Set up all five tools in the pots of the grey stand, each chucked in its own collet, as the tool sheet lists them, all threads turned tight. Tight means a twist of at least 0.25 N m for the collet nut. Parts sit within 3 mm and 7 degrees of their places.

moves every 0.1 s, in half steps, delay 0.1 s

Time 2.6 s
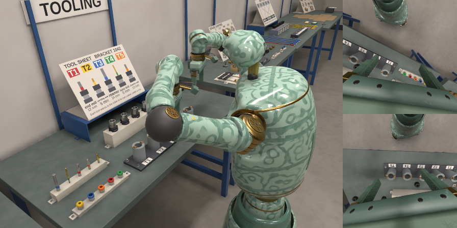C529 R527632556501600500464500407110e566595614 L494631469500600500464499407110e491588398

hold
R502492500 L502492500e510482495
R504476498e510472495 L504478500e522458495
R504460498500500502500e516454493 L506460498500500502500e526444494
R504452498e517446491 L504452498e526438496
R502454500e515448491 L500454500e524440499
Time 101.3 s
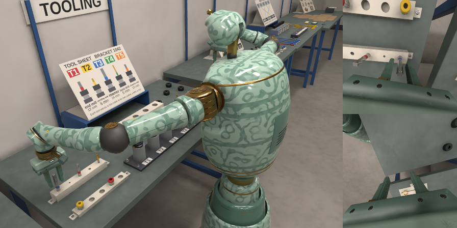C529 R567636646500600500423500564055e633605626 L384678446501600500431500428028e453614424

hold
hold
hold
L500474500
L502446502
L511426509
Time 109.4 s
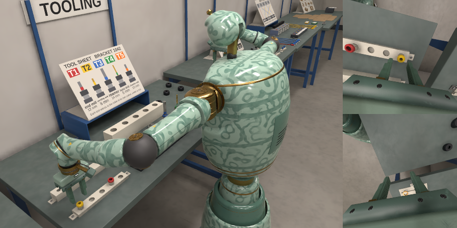C529 R567636646500600500423500564055e633605626 L410681427500600500441500420038e475609398

L500500498500500500500
hold
hold
L502514502
L504526502
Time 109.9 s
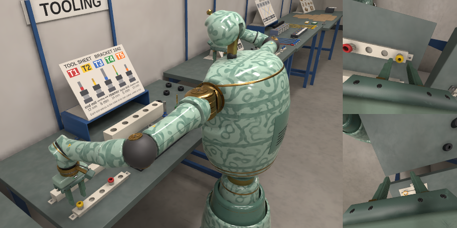C529 R567636646500600500423500564055e633605626 L410681427500600500441500420038e475609399

L504528500
L502524498
hold
L502502500
hold
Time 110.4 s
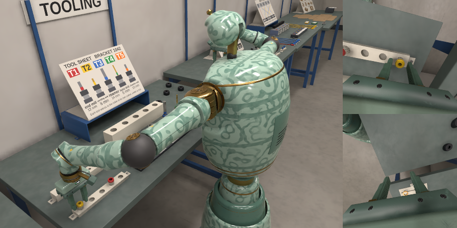C529 R567636646500600500423500564055e633605626 L410687427500600500441500420038e474609399

L500500500500500502462
hold
hold
hold
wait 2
L502476500
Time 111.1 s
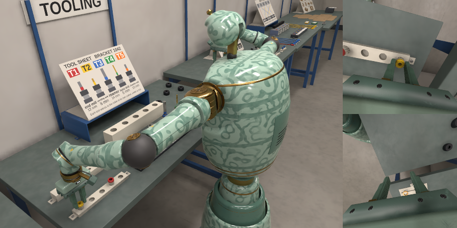C529 R567636646500600500423500564055e633605626 L410687427499600500441500420024e474609399

L504452504
L520444529
L537446556
L546452573500500498500
L553458579
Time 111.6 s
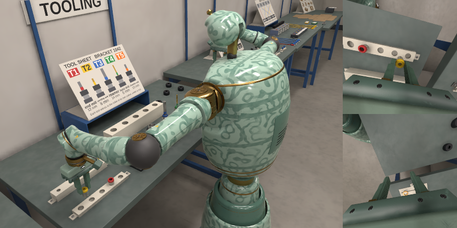C529 R567636646500600500423500564055e633605626 L416675435499600500441499420024e477608397

L555460581
L555462583
L555464583
L555466583
L555466583
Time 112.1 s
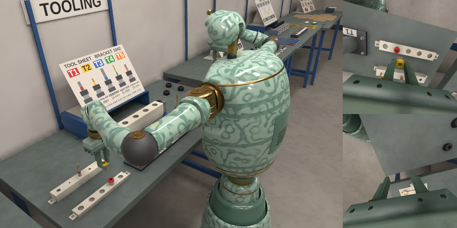C529 R567636646500600500423500564055e633605626 L430664458499600500441499420024e474607399

L555466581
L557468583
L557470583e449498549
L555470583e447492559
L555468583502500498500e448486567
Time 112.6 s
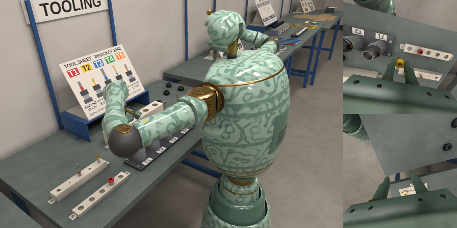C529 R567636646500600500423500564055e633605626 L445655481499600500440499420024e463608409

L557472585
L557474583500500498500
L557476585
L555482585502500498500
L557492583
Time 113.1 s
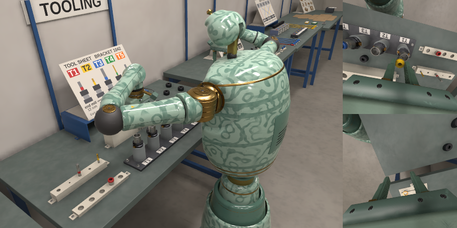C529 R567636646500600500423500563055e633605626 L460648504499600499440499420024e449603431

L553502577
L537518554
L520530529
L509522512
L502506502
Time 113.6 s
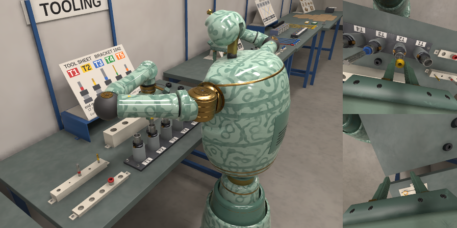C529 R567636646500600500423500563055e633605626 L470652519500600499441499420024e444602452

hold
hold
L500512498
L502526498
L502534498
